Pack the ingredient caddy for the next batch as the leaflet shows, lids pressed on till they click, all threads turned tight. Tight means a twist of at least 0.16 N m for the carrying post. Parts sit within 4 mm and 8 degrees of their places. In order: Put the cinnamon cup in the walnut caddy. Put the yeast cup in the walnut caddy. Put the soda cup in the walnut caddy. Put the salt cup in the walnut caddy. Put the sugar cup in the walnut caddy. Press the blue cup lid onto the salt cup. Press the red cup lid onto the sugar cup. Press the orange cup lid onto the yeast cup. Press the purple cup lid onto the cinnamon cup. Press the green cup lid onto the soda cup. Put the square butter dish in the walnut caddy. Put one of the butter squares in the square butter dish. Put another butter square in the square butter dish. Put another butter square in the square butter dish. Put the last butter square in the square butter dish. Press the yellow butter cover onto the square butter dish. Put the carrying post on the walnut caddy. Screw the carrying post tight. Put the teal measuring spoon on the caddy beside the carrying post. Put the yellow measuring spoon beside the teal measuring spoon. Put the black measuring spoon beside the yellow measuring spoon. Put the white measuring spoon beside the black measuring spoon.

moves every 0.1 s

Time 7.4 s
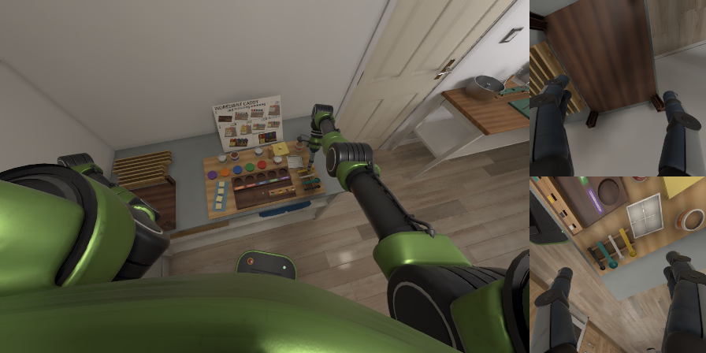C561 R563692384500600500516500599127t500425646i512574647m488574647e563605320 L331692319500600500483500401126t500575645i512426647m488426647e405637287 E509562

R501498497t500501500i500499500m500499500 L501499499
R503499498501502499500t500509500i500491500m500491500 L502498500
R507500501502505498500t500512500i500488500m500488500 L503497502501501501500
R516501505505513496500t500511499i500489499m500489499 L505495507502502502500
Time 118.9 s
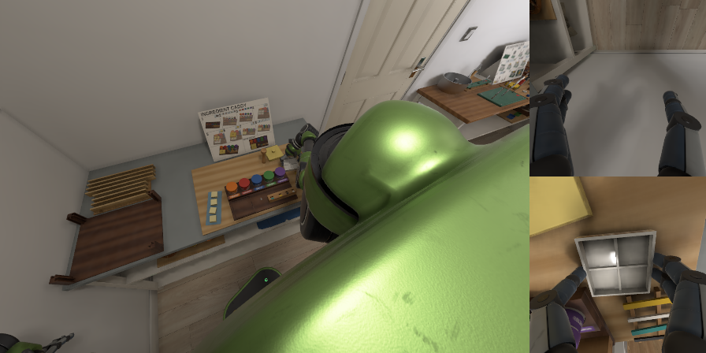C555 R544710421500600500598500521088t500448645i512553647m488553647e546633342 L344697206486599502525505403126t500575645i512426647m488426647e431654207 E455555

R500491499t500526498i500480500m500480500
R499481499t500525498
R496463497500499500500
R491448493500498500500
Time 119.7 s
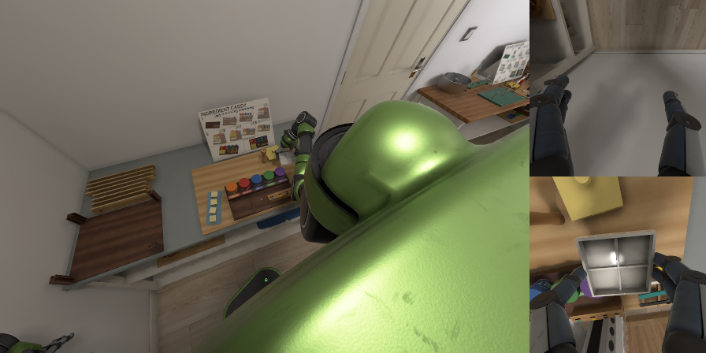C555 R533687414500600501597500525087t500449645i512553647m488553647e541640334 L344697206486599502525505403126t500575645i512426647m488426647e431654207 E455555

R441489457499497500500
R440496454
R441499452499497500500
R444500450500497501500
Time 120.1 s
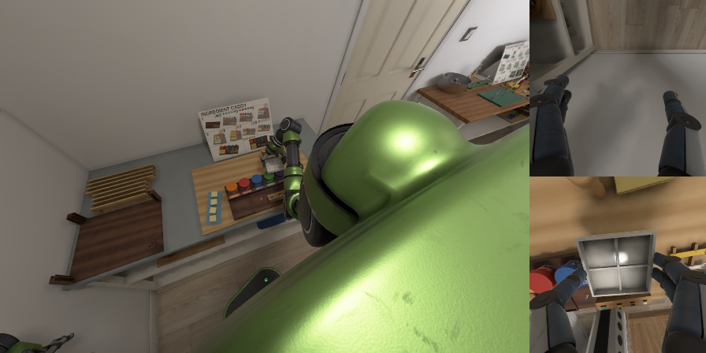C555 R514686400501600500596499527087t500449645i512553647m488553647e534648322 L344697206486599502525505403126t500575645i512426647m488426647e431654207 E455555

R446500448500497501500
R449500445500497501500
R451500442
R454500440499497501500
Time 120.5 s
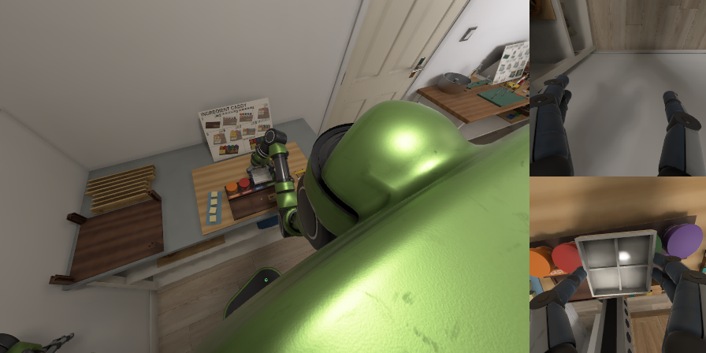C555 R497686383500600501595499530087t500449645i512553647m488553647e530653308 L344697206486599502525505403126t500575645i512426647m488426647e431654207 E455555

R457500438
R460501437499497501500
R463506436
R466513438500497500500
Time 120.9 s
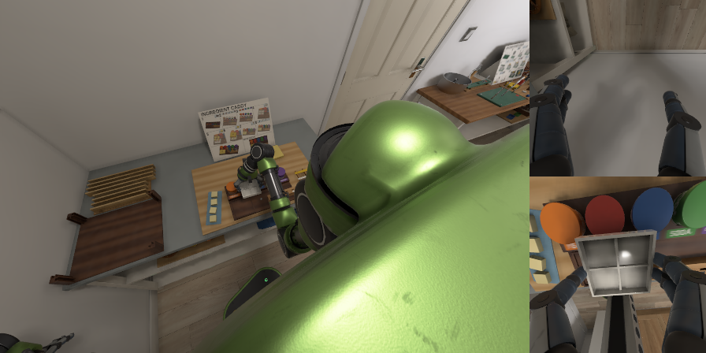C555 R484687363500600500594500533087t500449645i512553647m488553647e530656293 L344697206486599502525505403126t500575645i512426647m488426647e431654207 E455555

R471528447
R478540459500497500500
R486541474
R494535487
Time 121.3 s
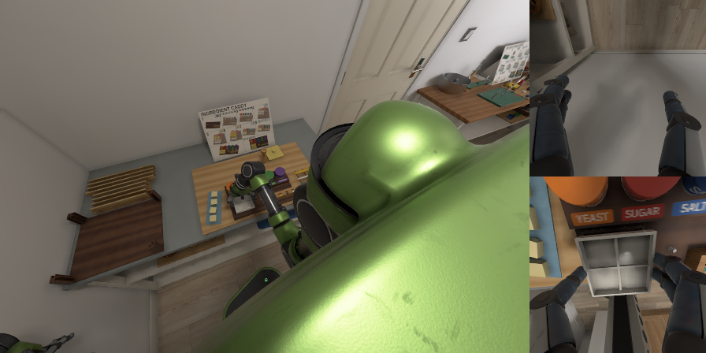C555 R476699350501600500593499536087t500449645i512553647m488553647e534658282 L344697207486599502525505403126t500575645i512426647m488426647e431654207 E455555

R498521495
hold
R501503499500500501500
hold
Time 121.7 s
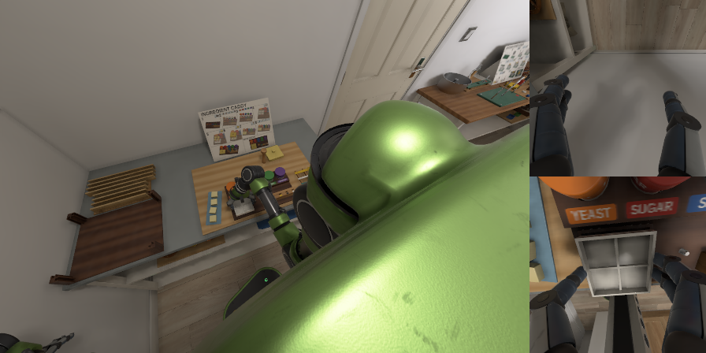C555 R476703349500600500593500536087t500449645i512553647m488553647e535657281 L344697206486599502525505403126t500575645i512426647m488426647e431654207 E455555

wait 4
R501499500
hold
hold
R501502500
R500506500
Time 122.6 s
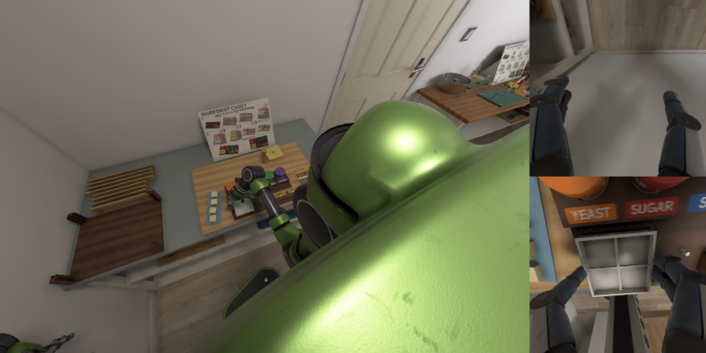C555 R476704349500600500593500536087t500449645i512553647m488553647e535658281 L344697206486599502525505403126t500575645i512426647m488426647e431654207 E455555

R500507500
R500507500
R500506500
R501507500
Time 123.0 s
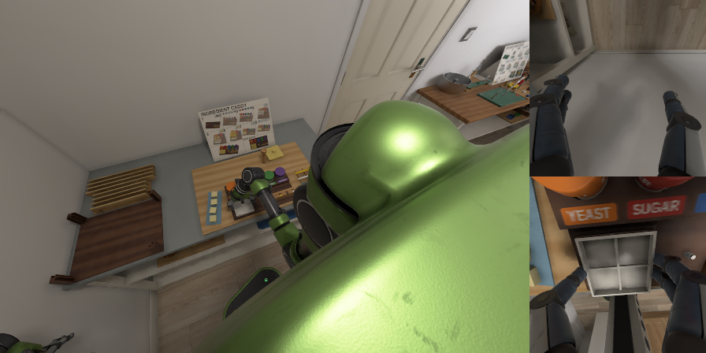C555 R476706350500600500593500536087t500449645i512553647m488553647e535658281 L344697206486599502525505403126t500575645i512426647m488426647e431654207 E455555

hold
hold
R501501499
R501501499500500500500
hold
